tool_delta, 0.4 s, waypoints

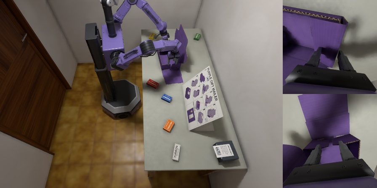R 268 1106 1035, 1 100 0, -99 1 -12, 58. L 240 1110 1281, 31 94 -14, -7 17 98, 54. Base. Camera 1193, -1 85 53, 100 1 0

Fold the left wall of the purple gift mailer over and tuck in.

R502499512498501500501 L499499506498499501500 B500500500
